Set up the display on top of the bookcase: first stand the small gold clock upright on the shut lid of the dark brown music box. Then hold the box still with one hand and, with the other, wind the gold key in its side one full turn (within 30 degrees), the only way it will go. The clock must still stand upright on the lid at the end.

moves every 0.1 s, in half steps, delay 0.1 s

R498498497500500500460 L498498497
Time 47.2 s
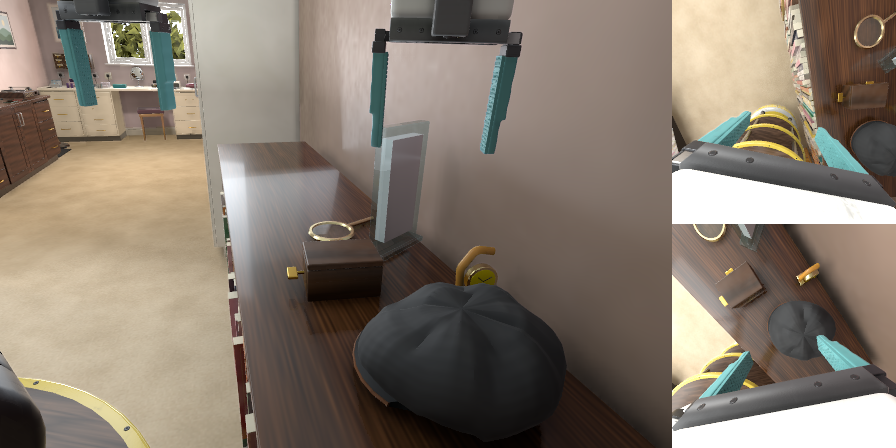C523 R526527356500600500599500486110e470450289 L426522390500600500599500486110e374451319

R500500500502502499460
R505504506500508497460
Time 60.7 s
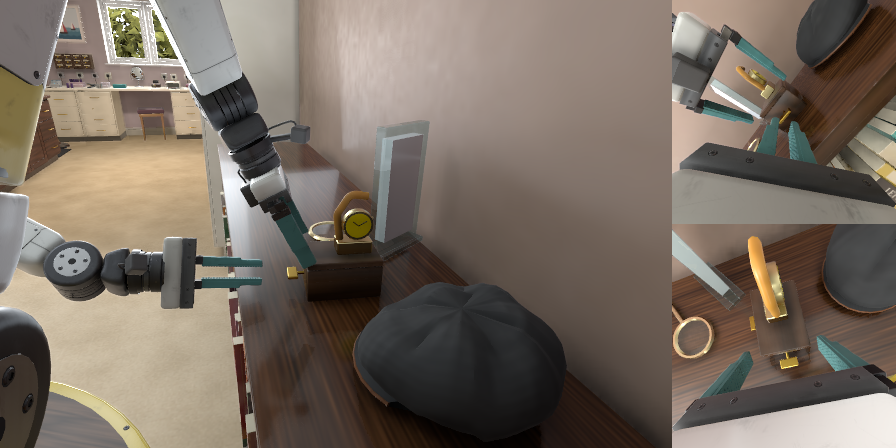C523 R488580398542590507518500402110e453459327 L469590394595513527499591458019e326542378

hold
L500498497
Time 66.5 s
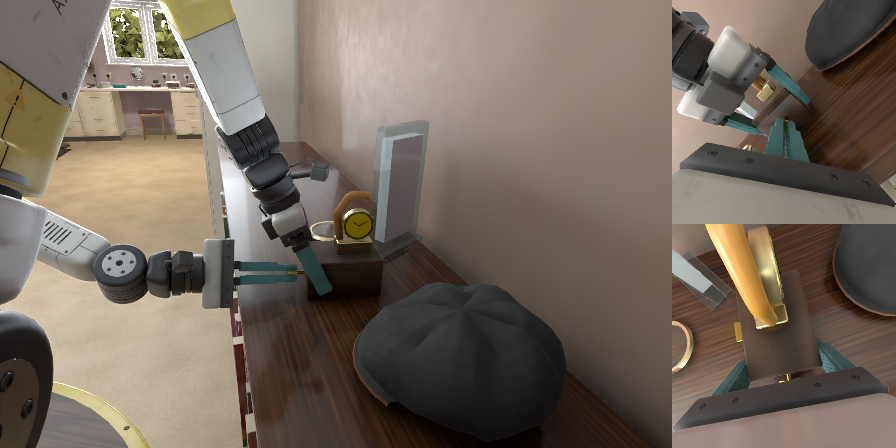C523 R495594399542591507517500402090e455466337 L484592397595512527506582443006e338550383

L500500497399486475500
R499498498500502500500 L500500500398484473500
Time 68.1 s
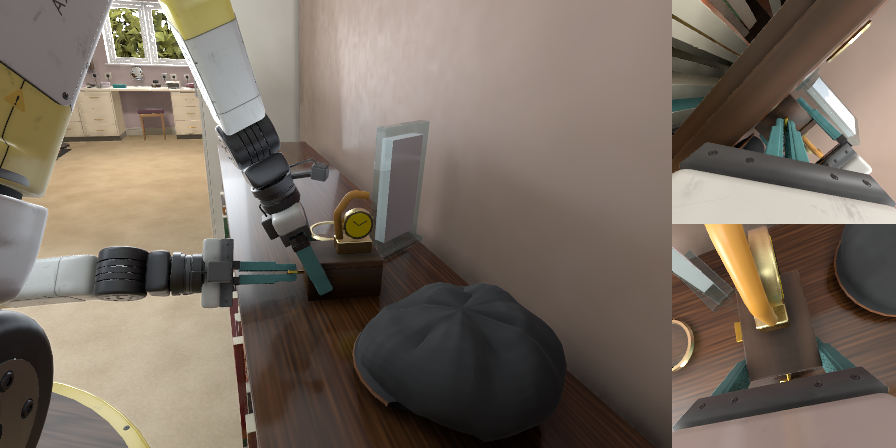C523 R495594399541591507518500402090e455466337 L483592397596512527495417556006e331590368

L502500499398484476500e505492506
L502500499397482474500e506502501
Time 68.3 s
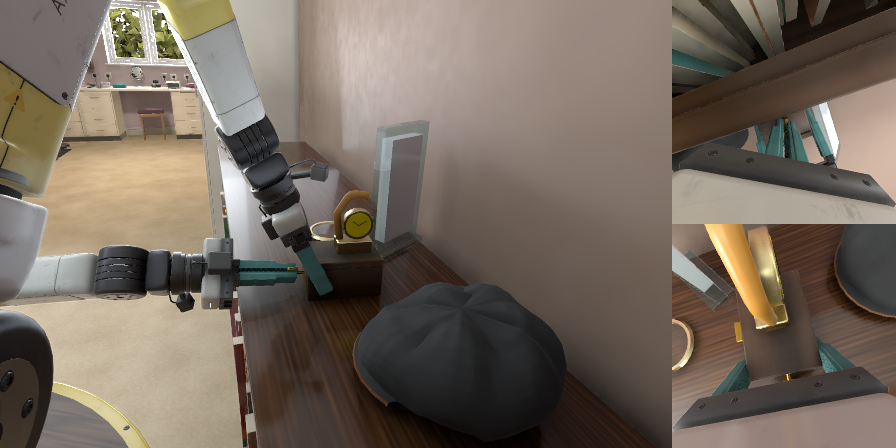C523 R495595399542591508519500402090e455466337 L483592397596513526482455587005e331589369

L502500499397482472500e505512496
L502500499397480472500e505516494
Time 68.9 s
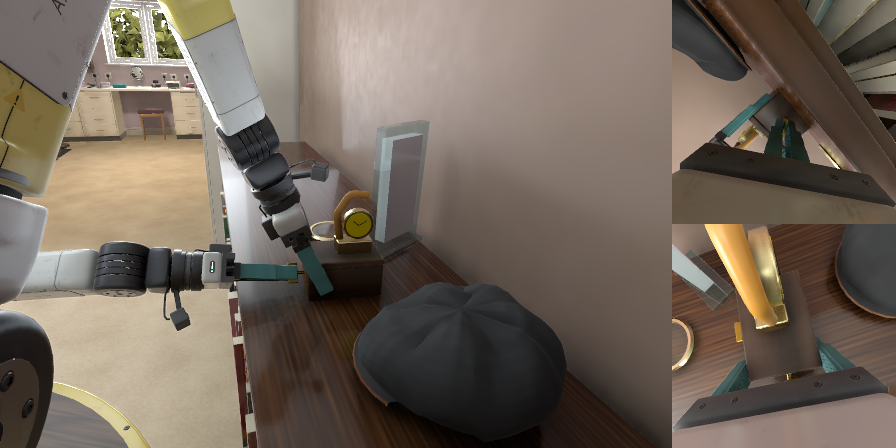C523 R495595399542591508519500402090e455466337 L483592397596514525472568568007e331587370

L500500500411484476500e506516495
L501500502428486483500e508510497
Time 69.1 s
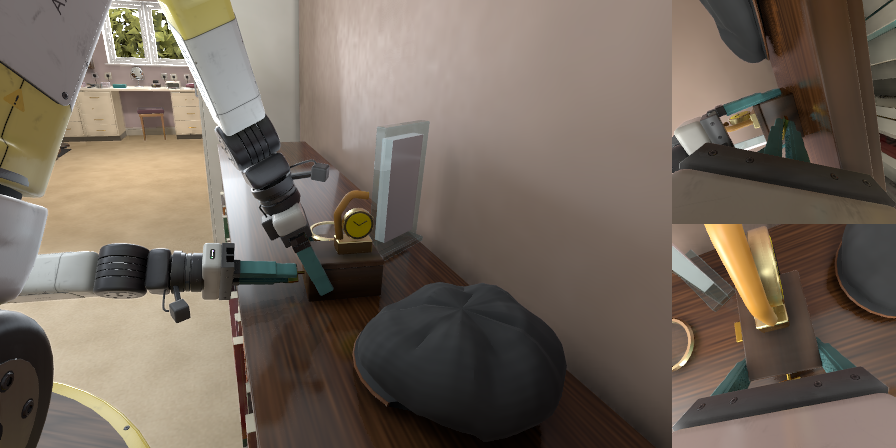C523 R495595399541591508519500402090e455466337 L483592397596513525478590537007e331588369

L503500500449488488500e507508500
L503500500471490494500e506504501
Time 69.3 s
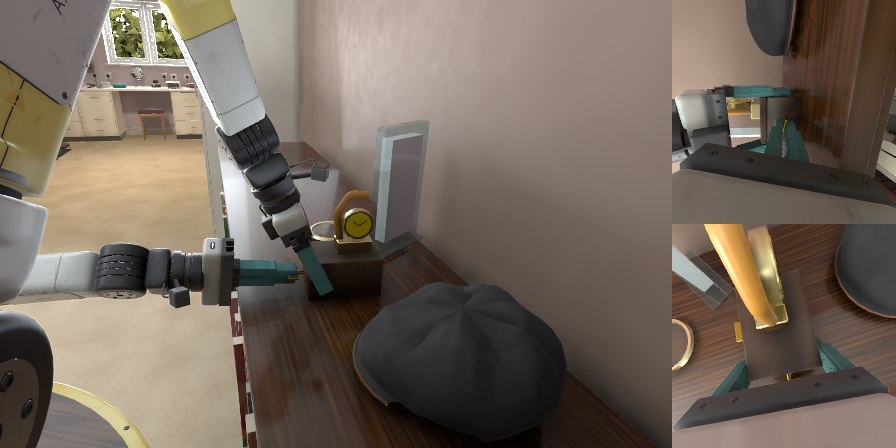C523 R495595399542591508519500402090e455466337 L483592397596513525484598510007e331589369

Le507502502
hold
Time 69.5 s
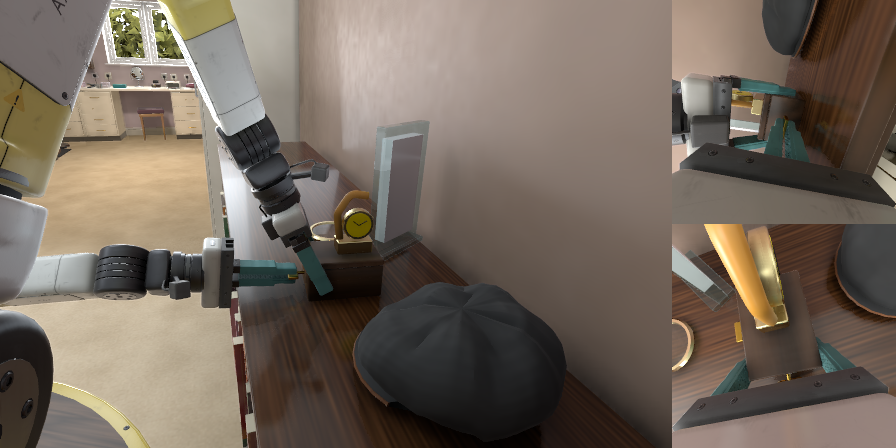C523 R495595399542591508519500402090e455466337 L483592397596512526488599498007e331589369

hold
R499498496500504500520 L502500499501498504515
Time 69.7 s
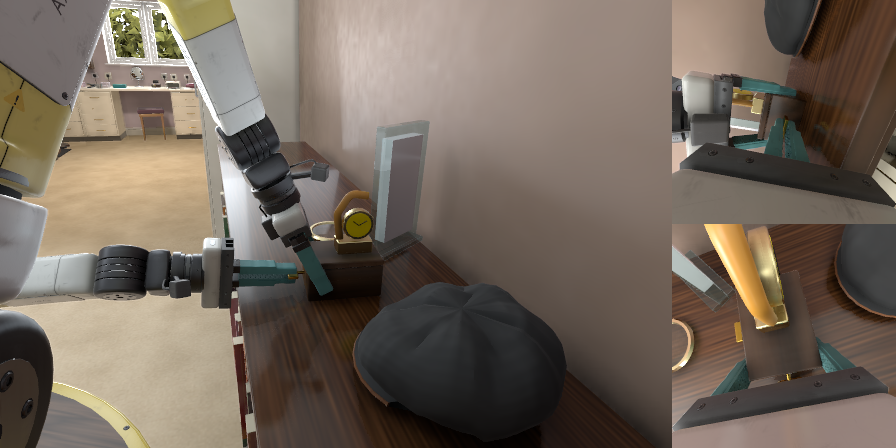C523 R495595399542591508519500402090e455466337 L483592397596512526488599497007e331590369

hold
hold
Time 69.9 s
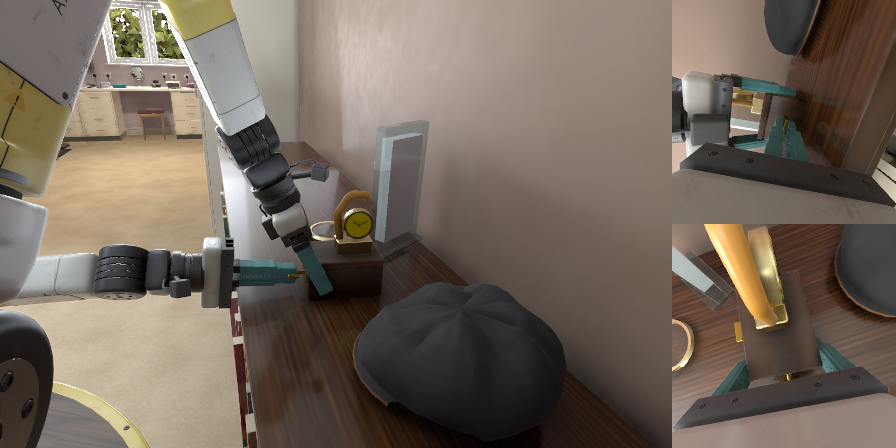C523 R495595399541591508519500402090e455466337 L483592397596513526488599497007e331589369

hold
hold
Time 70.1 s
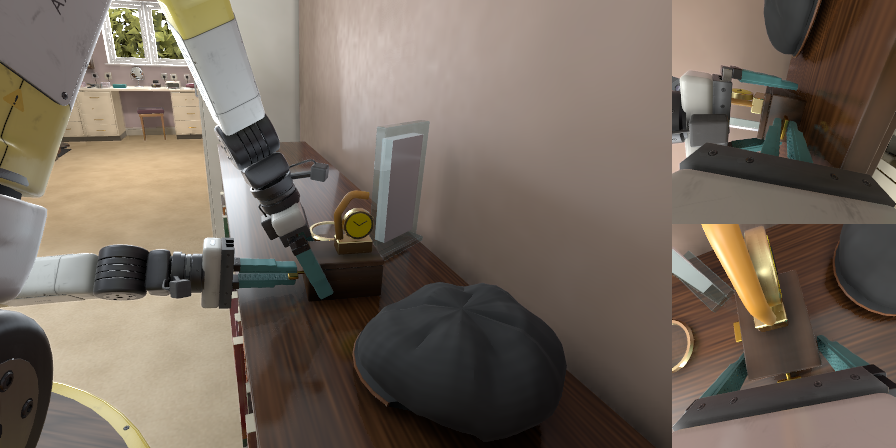C523 R495594399542591507518500402110e455466337 L483592397596513526487599497021e331590369

hold
R496492498 L495498496
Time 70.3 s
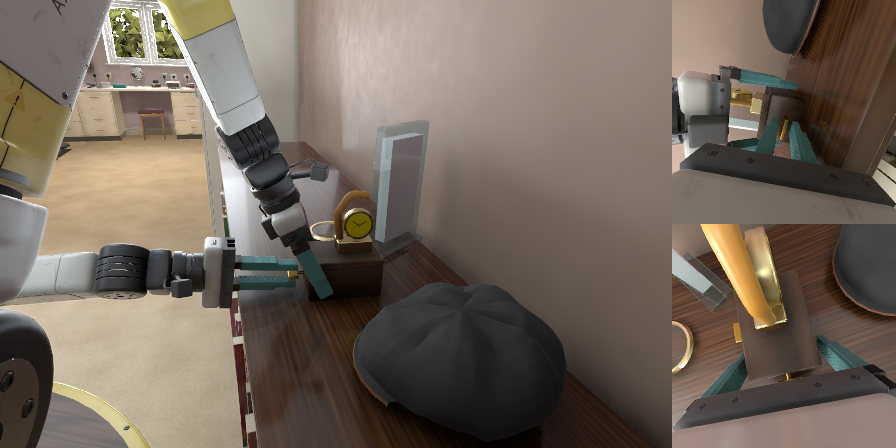C523 R495594399542591507517500401110e454466337 L484592397595514527486599497022e332589369

R490480497 L488496494
R482460496 L473494490
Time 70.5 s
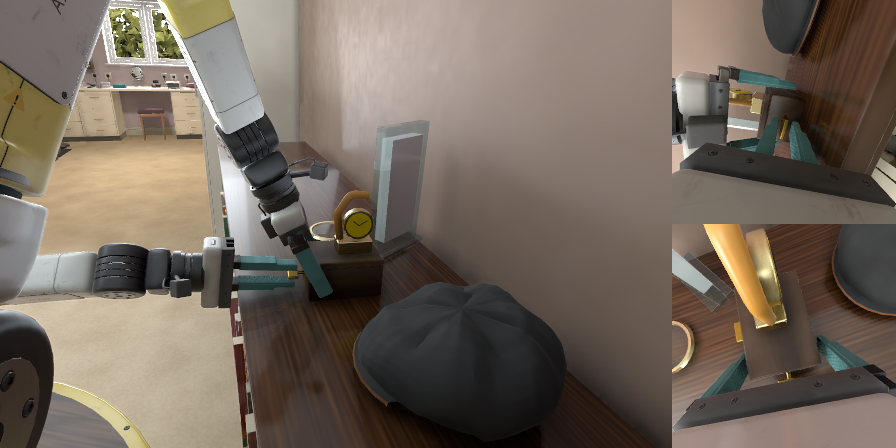C523 R494593399542591507517500401110e454466337 L483592397595514527486599497022e331589369

R472440493 L455492486
R460430490e498472457 L444490484
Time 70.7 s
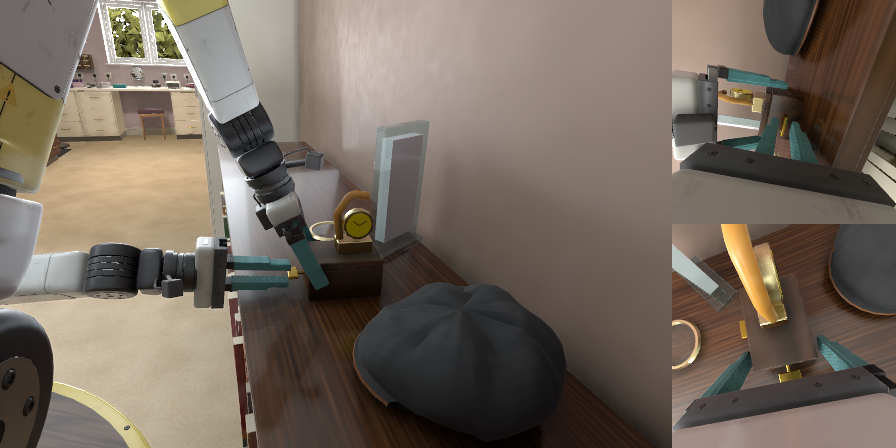C523 R492588398542591507517500401110e454464334 L479592396595514527486599497022e329588368

R446430488e495474456 L441490481
R442438488 L444492482
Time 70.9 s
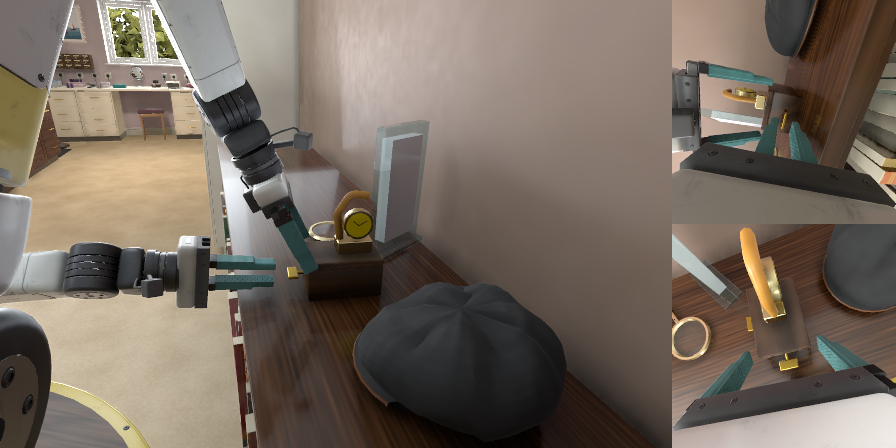C523 R487580397542591507517500401110e454460328 L473591394595514527486599497022e323587366

R443450490 L451492484
R456464490 L466494488
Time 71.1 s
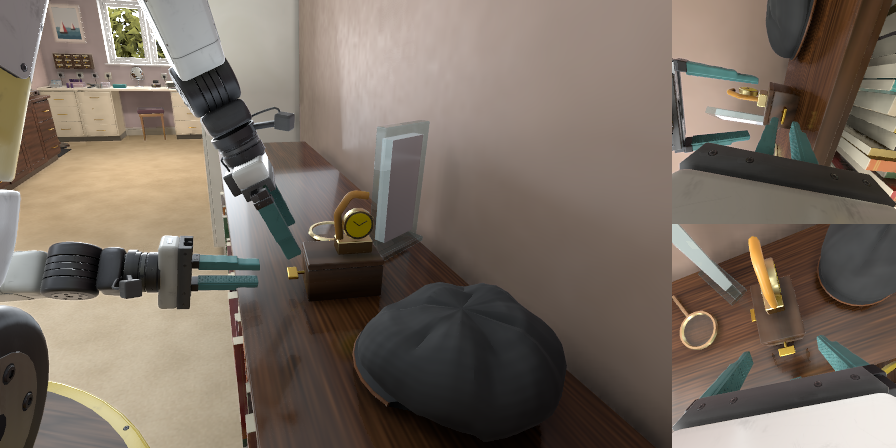C523 R481574396542591507517500401110e453457323 L467590392595514527486599497022e316585363

R472476493 L480496493
R486488495 L489498496
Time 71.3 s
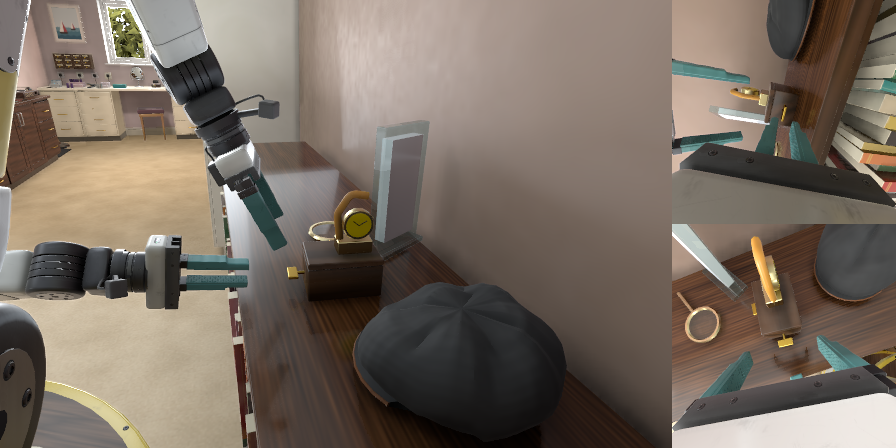C523 R476570396542591507517500401110e451456321 L463589391595514527486599497022e312584360

R495494496 L495498496
hold
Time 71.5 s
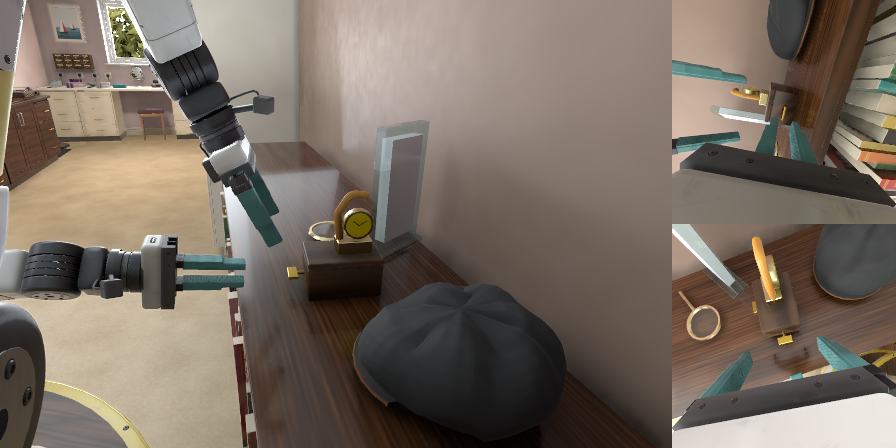C523 R475570395542591507517500401110e451455320 L462589391595514527486599497022e311583360

hold
hold
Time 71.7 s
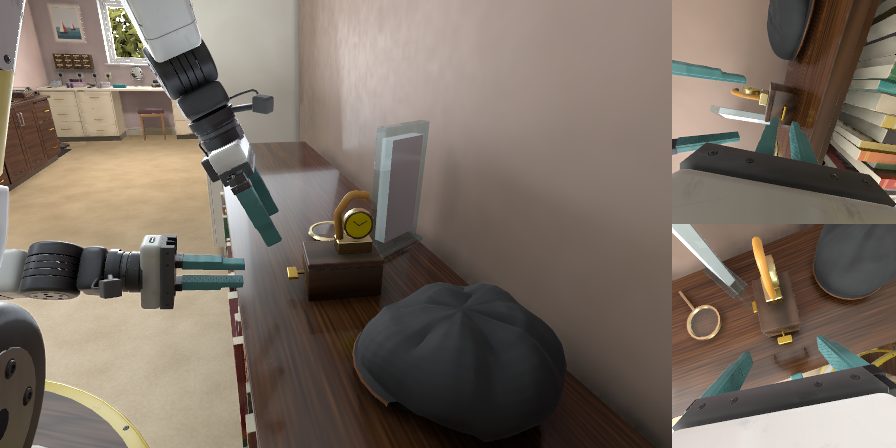C523 R475569395542591507517500401110e451455319 L462589391595514527486599497022e311583360

hold
hold
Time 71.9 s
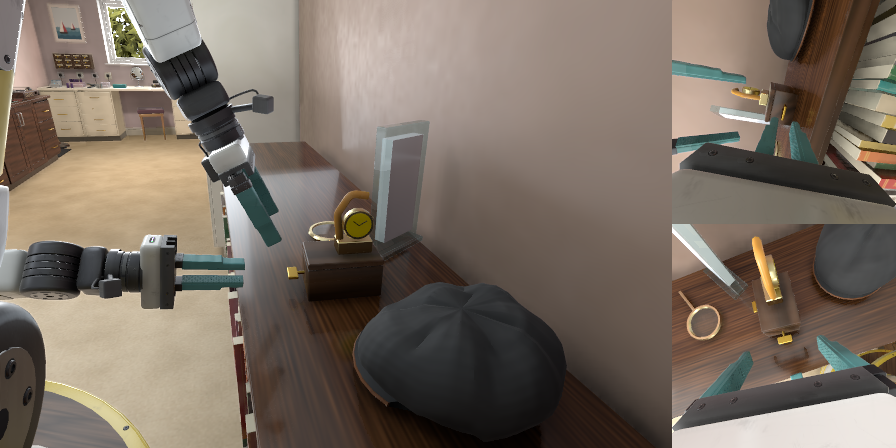C523 R475569395542591507517500401110e451455319 L462589391595514527486599497022e311583360

hold
hold
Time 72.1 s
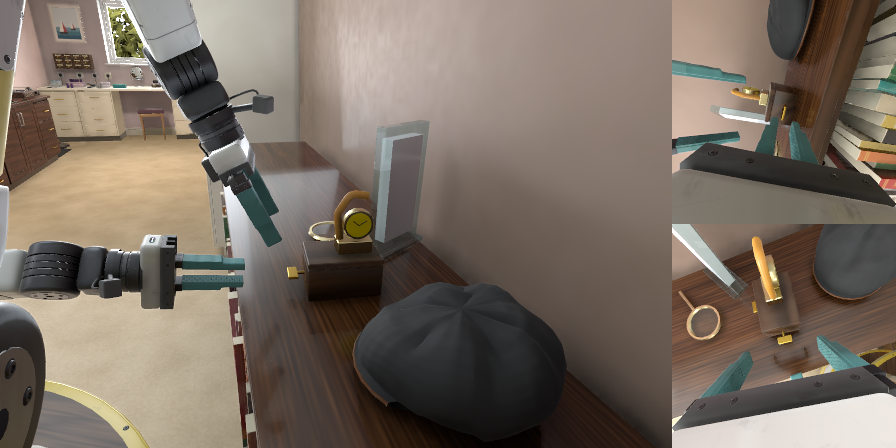C523 R475569395542591507517500401110e451455319 L462589391595514527486599497022e311583360

hold
hold
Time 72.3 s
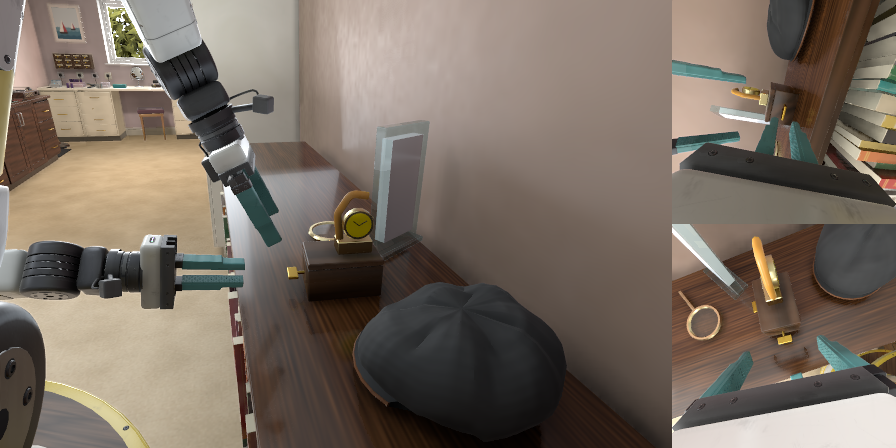C523 R475569395542591507517500401110e451455319 L462589391595514527486599497022e311583360

done
